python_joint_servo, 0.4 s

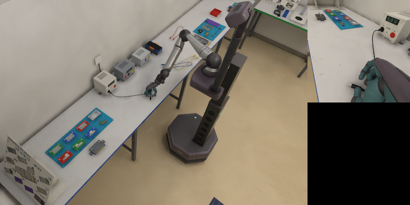R joints 21 91 51 109 18 -19 -68, 386 316 21, -30 36 -88, 77 64 -1, 9, tips 17 29 106, 18 64 107, 6 43 74, -10 40 66, -21 39 59. Torso joints 837. Base. Camera -286 1406 1612, 31 -53 -79, -81 -59 8
arm.servo_j([0.359, 1.591, 0.886, 1.900, 0.317, -0.331, -1.183])
arm.gripper.move(0.009)
arm.move_thumb(0.017, 0.029, 0.106)
arm.move_index(0.018, 0.064, 0.107)
arm.move_middle(0.006, 0.043, 0.074)
arm.move_ring(-0.010, 0.040, 0.066)
arm.move_little(-0.021, 0.039, 0.059)
torso.move(0.837)
base.move(0.000, 0.000, 0.000)

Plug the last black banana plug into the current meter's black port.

arm.servo_j([0.366, 1.666, 0.875, 1.852, 0.286, -0.326, -1.220])
arm.gripper.move(0.010)
arm.move_middle(0.006, 0.044, 0.074)
